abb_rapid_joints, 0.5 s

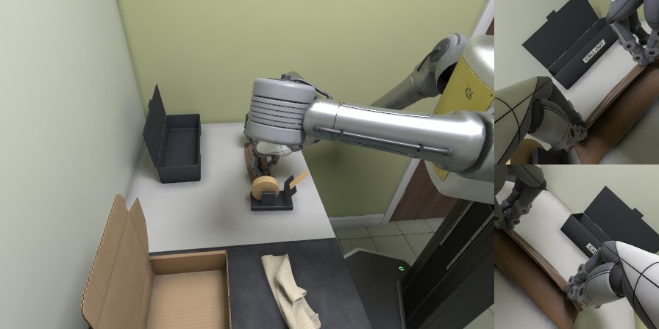R joints 21 25 -20 119 31 -79 5, 617 -168 849, 14 6 -99, 80 57 15, 0, tips 18 48 134, 27 54 136, 7 56 136, -12 51 132. L joints 93 25 -99 107 -135 85 -62, 555 -10 848, 14 6 -99, -98 -13 -15, 0, tips 17 -43 134, 21 -56 136, 5 -51 136, -11 -51 131. Torso joints 692. Base. Camera 420 674 1464, 20 -74 -65, -96 -27 1
T_ROB_R: MoveAbsJ [21.0,25.0,-19.8,119.1,31.3,-79.5,4.5], vmax, fine, tool0;
T_ROB_R: g_MoveTo 0.0;
T_ROB_R: Set_thumb [18.2,48.5,134.3];
T_ROB_R: Set_index [26.8,54.1,135.7];
T_ROB_R: Set_middle [7.2,55.6,135.9];
T_ROB_R: Set_ring [-11.6,51.2,131.6];
T_ROB_L: MoveAbsJ [92.7,25.5,-99.0,107.0,-135.5,84.5,-61.6], vmax, fine, tool0;
T_ROB_L: g_MoveTo 0.0;
T_ROB_L: Set_thumb [17.3,-43.1,134.2];
T_ROB_L: Set_index [21.2,-55.9,136.1];
T_ROB_L: Set_middle [4.8,-51.5,135.7];
T_ROB_L: Set_ring [-11.2,-51.2,131.3];
Set_torso [691.8];
Set_base [0.0,0.0,0.0];

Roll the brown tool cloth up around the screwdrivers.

T_ROB_R: MoveAbsJ [18.2,25.2,-20.2,119.6,30.3,-76.4,2.9], vmax, fine, tool0;
T_ROB_R: Set_thumb [21.2,76.6,120.4];
T_ROB_R: Set_index [20.3,36.7,127.5];
T_ROB_R: Set_middle [5.9,45.1,130.3];
T_ROB_R: Set_ring [-11.7,51.1,131.7];
T_ROB_L: MoveAbsJ [91.6,23.1,-100.2,106.9,-137.8,86.5,-59.2], vmax, fine, tool0;
T_ROB_L: g_MoveTo 0.2;
T_ROB_L: Set_thumb [20.1,-70.9,121.7];
T_ROB_L: Set_index [21.0,-36.6,128.0];
T_ROB_L: Set_middle [5.3,-42.3,130.7];
T_ROB_L: Set_ring [-11.3,-52.0,131.3];
Set_base [-0.1,0.1,0.0];
